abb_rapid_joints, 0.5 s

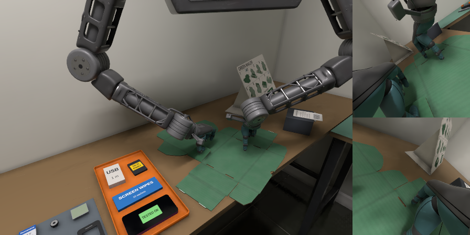R joints -23 34 -71 101 -48 -79 122, 78 -154 17, -1 0 -100, 87 -50 -1, 49, tips 12 3 125, 15 91 128, 6 44 69, -10 41 61. L joints 9 35 -111 95 -70 -48 102, 74 15 21, 18 -21 -96, -63 73 -28, 28, tips 17 -17 107, 16 -77 107, 6 -44 74, -10 -40 66. Torso joints 595. Base. Camera -587 214 513, 88 -10 -46, -13 -99 -4
T_ROB_R: MoveAbsJ [-23.1,34.5,-71.1,100.8,-47.8,-79.0,122.1], vmax, fine, tool0;
T_ROB_R: g_MoveTo 49.3;
T_ROB_R: Set_thumb [12.3,2.9,125.3];
T_ROB_R: Set_index [14.8,90.8,127.5];
T_ROB_R: Set_middle [6.2,43.6,68.7];
T_ROB_R: Set_ring [-10.0,40.8,60.6];
T_ROB_L: MoveAbsJ [9.4,35.4,-110.7,94.8,-69.9,-48.4,102.3], vmax, fine, tool0;
T_ROB_L: g_MoveTo 28.2;
T_ROB_L: Set_thumb [16.9,-17.0,106.5];
T_ROB_L: Set_index [16.0,-77.0,107.5];
T_ROB_L: Set_middle [6.3,-43.5,73.9];
T_ROB_L: Set_ring [-10.1,-40.1,66.2];
Set_torso [595.0];
Set_base [0.0,0.0,0.0];

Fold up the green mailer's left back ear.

T_ROB_R: MoveAbsJ [-23.1,33.4,-71.5,98.5,-48.6,-78.8,123.1], vmax, fine, tool0;
T_ROB_R: g_MoveTo 33.3;
T_ROB_R: Set_thumb [15.3,7.9,126.3];
T_ROB_R: Set_index [15.5,86.8,127.8];
T_ROB_R: Set_middle [6.2,43.6,64.0];
T_ROB_R: Set_ring [-10.1,42.2,56.7];
T_ROB_L: MoveAbsJ [9.5,41.6,-112.3,105.4,-69.0,-51.1,97.0], vmax, fine, tool0;
T_ROB_L: g_MoveTo 29.4;
T_ROB_L: Set_thumb [15.8,-15.7,106.8];
T_ROB_L: Set_index [16.5,-77.1,107.9];
T_ROB_L: Set_middle [6.3,-43.5,73.1];
T_ROB_L: Set_ring [-10.1,-40.1,66.3];
Set_torso [593.8];
Set_base [0.0,0.1,0.0];
